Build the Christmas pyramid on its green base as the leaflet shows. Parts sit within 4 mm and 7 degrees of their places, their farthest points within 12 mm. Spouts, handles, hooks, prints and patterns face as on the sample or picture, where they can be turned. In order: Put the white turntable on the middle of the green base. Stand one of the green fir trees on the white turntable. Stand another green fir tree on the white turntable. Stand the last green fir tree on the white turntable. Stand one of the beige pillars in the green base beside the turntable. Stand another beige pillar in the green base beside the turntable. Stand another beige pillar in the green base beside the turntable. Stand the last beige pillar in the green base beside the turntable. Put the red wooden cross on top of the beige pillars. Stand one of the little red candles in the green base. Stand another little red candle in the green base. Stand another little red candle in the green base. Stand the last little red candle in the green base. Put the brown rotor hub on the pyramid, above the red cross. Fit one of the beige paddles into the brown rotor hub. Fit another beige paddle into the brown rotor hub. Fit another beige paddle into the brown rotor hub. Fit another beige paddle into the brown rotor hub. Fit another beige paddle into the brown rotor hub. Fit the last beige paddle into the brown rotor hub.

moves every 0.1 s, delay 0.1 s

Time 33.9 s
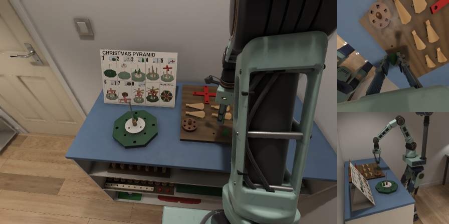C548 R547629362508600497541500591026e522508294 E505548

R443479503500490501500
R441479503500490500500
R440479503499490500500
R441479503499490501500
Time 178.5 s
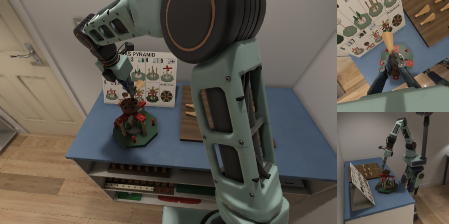C548 R457605378514594531591500459013e510514300 E505548

R501504500500500501500
R500506500
R500506500
R500507500
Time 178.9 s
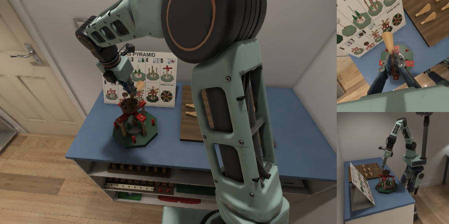C548 R457607378513594531591501459013e510514300 E505548

R500509500e502503505
R500510500
R500512500
R500513500499500500500
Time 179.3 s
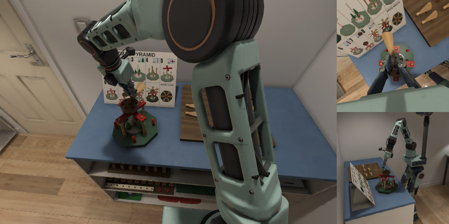C548 R457609379513594532591501459013e510515302 E505548

R500513500
hold
hold
R500506500
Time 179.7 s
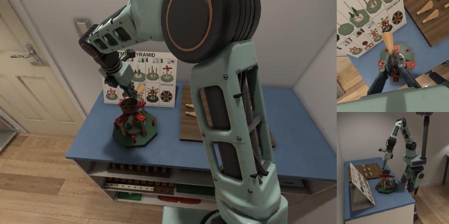C548 R457611379513594532591501459013e509515303 E505548

R500503500
R500500499
R500498499
hold
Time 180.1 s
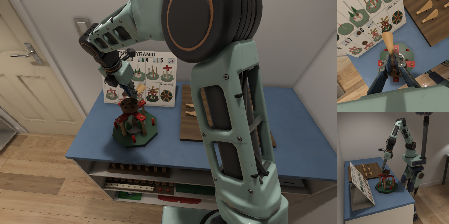C548 R458611378514594531591501459013e510515302 E505548

R500498500
hold
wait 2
R500501500
R500501500500500500510
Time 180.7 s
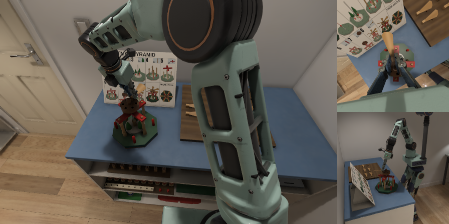C548 R458610378513594531591501459013e510515302 E505548

R500501500500500500504
hold
hold
hold
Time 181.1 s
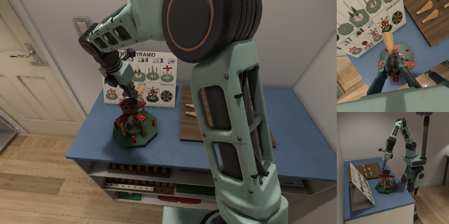C548 R458611378513594531591501459017e510515302 E505548

hold
R500495500
R501489500
R505483500500501500500
R510480500500504500500
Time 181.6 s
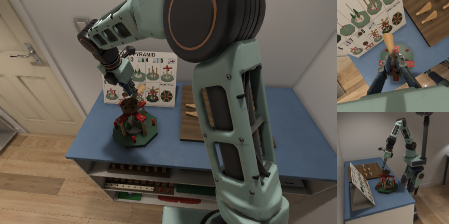C548 R459606378514594531591501458017e511514301 E505548

R520486500500507500500
R531497499499511500509
R541508499499514500500
R545516499500516500500
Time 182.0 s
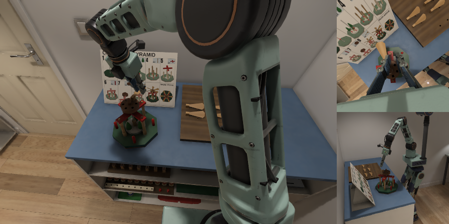C548 R471604378518594528583501445026e515511297 E505548

R548520499500517499500
R548521500499517499500
R548521501499516499500
R548521502500516500500
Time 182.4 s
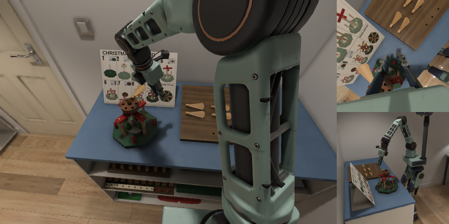C548 R492613378525594522567500426026e519510297 E505548

R547520503500517500500
R547520504499517499500
R546521505499516499500e511507514
R547521506500517500500
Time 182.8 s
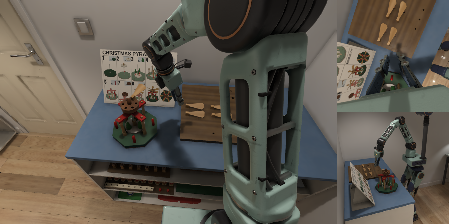C548 R513623380530594514546499411026e523512302 E505548

R547521508500517500500
R546521509500517499500
R546521510500517499500
R547521510500517499500
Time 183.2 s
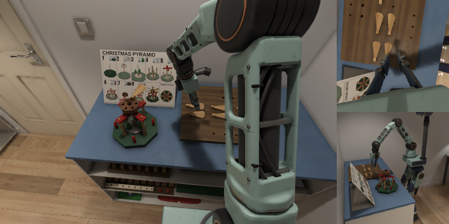C548 R533632384532594506521498402026e528517310 E505548

R545521510500516500500
R543521511500516500500
R538520510500514499500
R529518508500510499500
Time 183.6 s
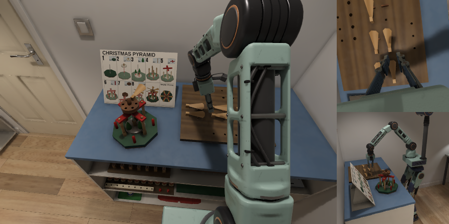C548 R552641389533594497498497400026e533525319 E505548

R518515505500507500500
R509510503e507507506
R504505501501501499500e504503502
hold
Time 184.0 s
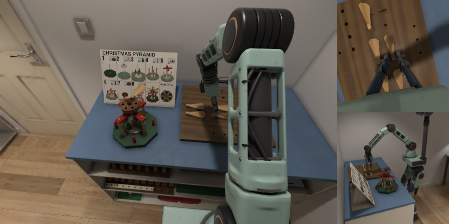C548 R557646390533594495491498400026e536529322 E505548

hold
hold
R500504500
R500508500
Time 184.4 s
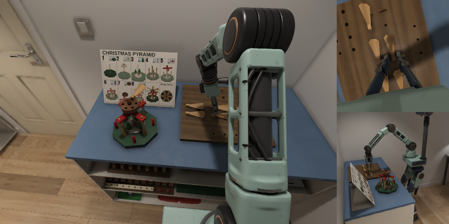C548 R557646390533594495491498400026e536529323 E505548

R500513500
R499516500
R499513500
R500509500
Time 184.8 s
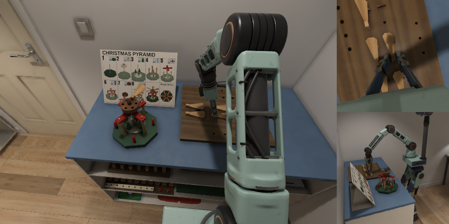C548 R557652390533594495491498400026e535532325 E505548

hold
R500501500
R500500500501500500474
hold
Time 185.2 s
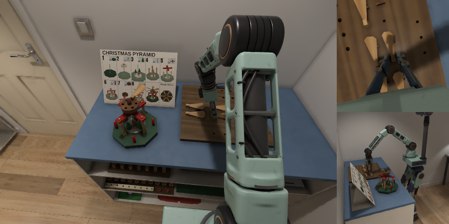C548 R557653390533594495491498400026e535533325 E505548

hold
hold
hold
hold
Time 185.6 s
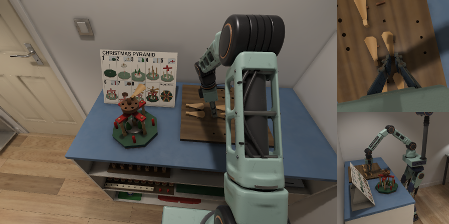C548 R557653390533594496491499400013e535533325 E505548

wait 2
R500494500
R499488500
R495479500500497500500
R489473499499493500500
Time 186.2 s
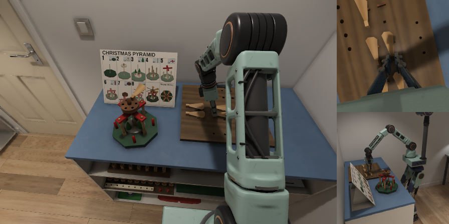C548 R557650390533594496492499400013e535530323 E505548

R477469497499486500500
R466470496500479501500
R460471496500475500500
R456471496500473500500
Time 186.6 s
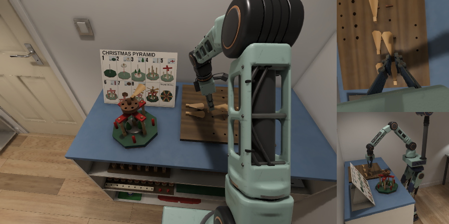C548 R548638389533594503512499401013e532522316 E505548

R456472495500473501500
R456472495500473501500
R456473496500474501500
R455474496500473500500e500487480
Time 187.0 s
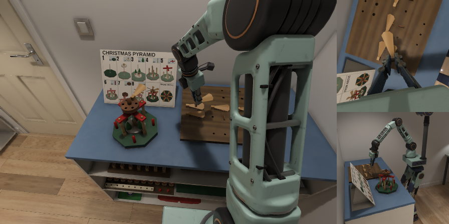C548 R526624387528594518555499417013e528511302 E505548

R456476495500473500500
R457477495500473501500
R455478496500473501500
R456480496500473501500
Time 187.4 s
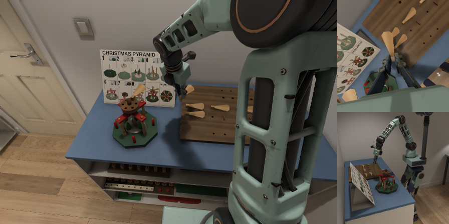C548 R506613384519594528584500446013e528507294 E505548

R456482496500473501500
R456483495500473501500
R456484495500473501500
R455485495500473501500
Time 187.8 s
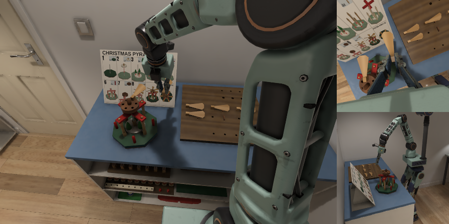C548 R487605382505594533599500485013e528506291 E505548

R456487495500473501500
R456488495500473501500
R456488495501473501500
R457489495501474501500
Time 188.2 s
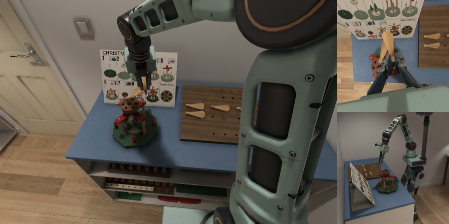C548 R467599380491594533597500525013e527507293 E505548

R463493496500478501500
R471500496500482501500e501508515
R480511497500487500500
R487519498500492500500
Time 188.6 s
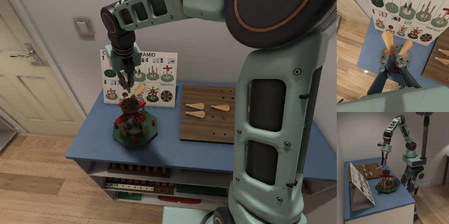C548 R452597378481594529584500554013e526510299 E505548

R494519499500496501500
R499514500
R501507500
hold
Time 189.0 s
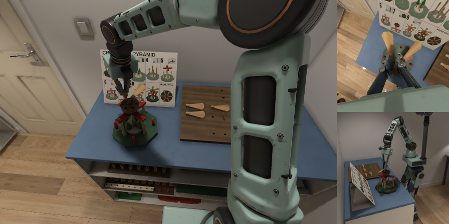C548 R450605377479594528581501558013e526512302 E505548

hold
hold
R500501500
R500502500
R501504500499500500500
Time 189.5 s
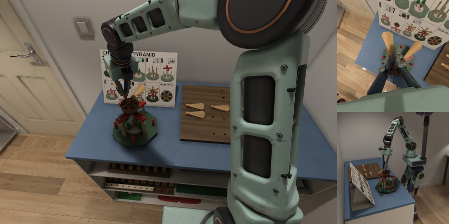C548 R450605377479594528581501558013e526512302 E505548

R501505501498500500500
R501505501
R500506500499500500500
R500507499
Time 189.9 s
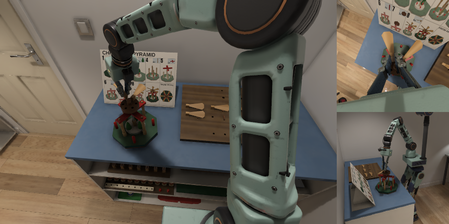C548 R450607378479594526581502558013e526513303 E505548

R500509500
R500510500
R500512500
R500513500
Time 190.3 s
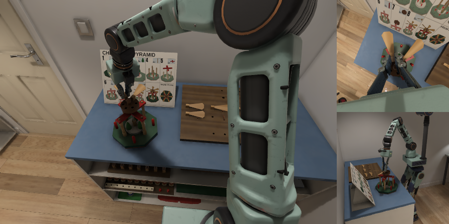C548 R450610378479594526581502558013e525514305 E505548

R501512500
hold
R501509500
hold
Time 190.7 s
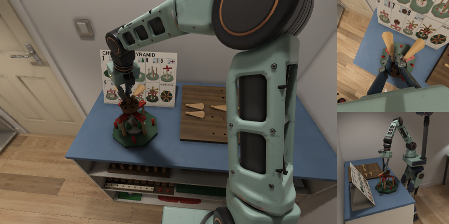C548 R450611378479594527581502559013e525514305 E505548

hold
R500506499
R500503499
R500500499
R500497499
hold
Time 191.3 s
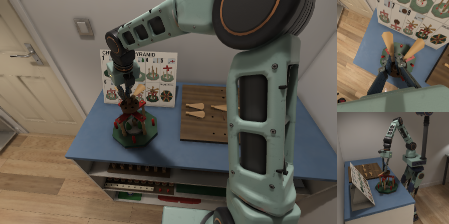C548 R450611378479594526581502558013e526513304 E505548

R501498500
hold
hold
R500500500
R500501500500499500510
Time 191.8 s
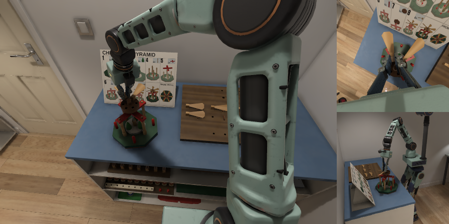C548 R450610378479594526581502558013e526514304 E505548

R500501500500499500504
hold
hold
hold
hold
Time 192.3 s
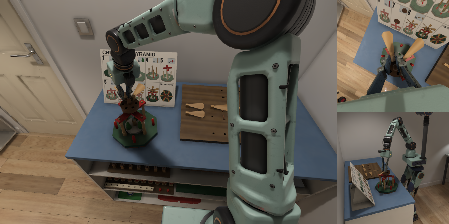C548 R450611378479594526581502559017e526514305 E505548

R500495500
R501488500
R503478501
R507473502500499500500
R517477504500496501500
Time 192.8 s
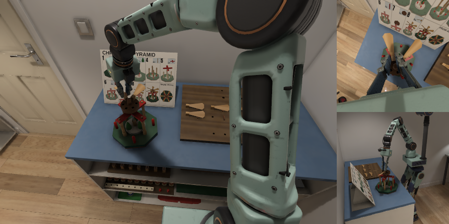C548 R451604378479594526581502559017e527512302 E505548

R528487507501494502509
R539500510501492502500
R545510512501490502500e533502501
R546518512501489502500e536506505
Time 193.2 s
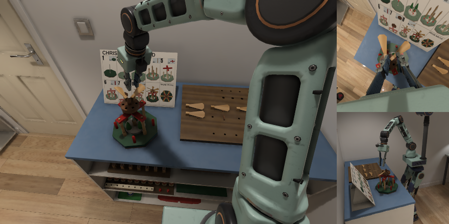C548 R465600381474593525574503567026e539510300 E505548

R547521511501490502500
R546521511501490503500
R547521512501489503500
R547521512501489502500
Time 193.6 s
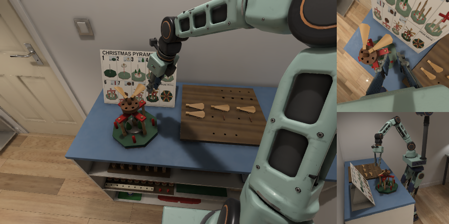C548 R486609387467592522562504578026e555515303 E505548

R547521511501490502500
R545521511502490502500
R546521511502490502500
R547521512501490502500
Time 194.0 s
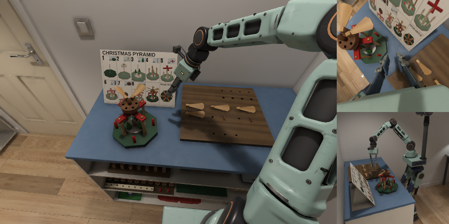C548 R506618392461590518549504587026e571525306 E505548

R547521512501489502500
R546522512502489502500
R545522511502490502500
R547522512502490502500
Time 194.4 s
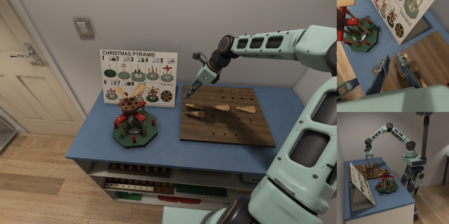C548 R527628397455589513534504594026e584538309 E505548

R548521512501490502500
R547521512501490501500e518539510
R544522512502490501500e514539511
R539522510502491501500
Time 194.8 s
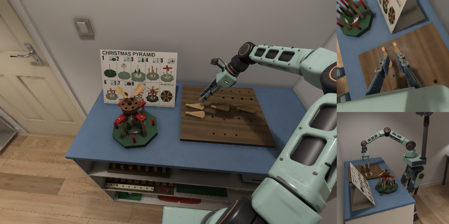C548 R548637402451587507519503598026e593556314 E505548

R531520508501493501500
R519515505501496501500
R509511503501498500500
R503505501
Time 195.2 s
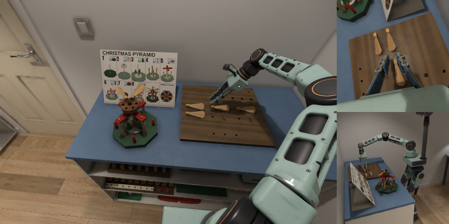C548 R560645405448586503509502600026e593565317 E505548

hold
R500500500
hold
hold
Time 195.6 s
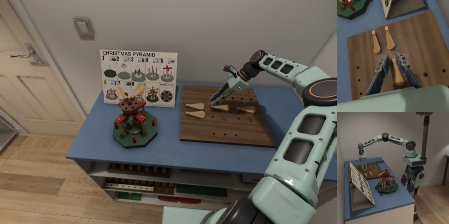C548 R560646405449586503509502600026e593565317 E505548

R501502500
R502505500499500500500
R503509499
R503512499499500499500
R503513499
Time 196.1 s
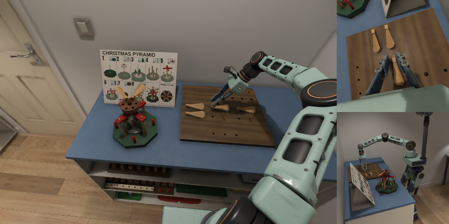C548 R561649405449586502509503600026e593567318 E505548

R501512500
R501510500
R500506500
hold
